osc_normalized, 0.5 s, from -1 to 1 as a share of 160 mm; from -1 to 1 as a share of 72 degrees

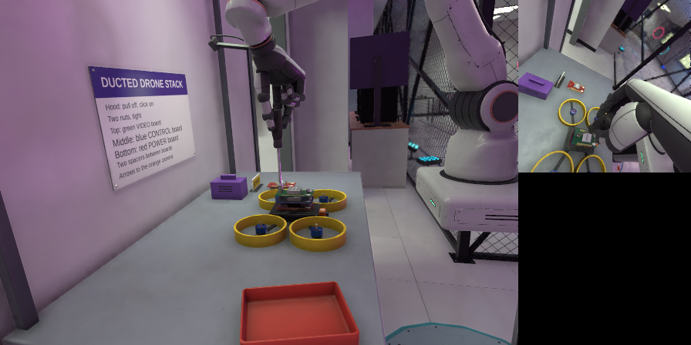R 573 70 1141, -1 1 -100, -28 -96 -1, 25, tips 22 39 176, 34 85 178, 9 87 178, -14 57 90, -30 56 81. Base. Camera 383 887 1215, 28 -93 -25, -96 -27 -8

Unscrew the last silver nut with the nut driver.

[0.003, -0.002, 0.007, -0.002, -0.009, 0.760, 0.85, -0.004, 0.010, 0.005, -0.005, -0.016, -0.001, 0.000, -0.015, -0.002, 0.001, 0.006, -0.033, -0.002, 0.006, -0.027, 0.000, 0.000, 0.000]
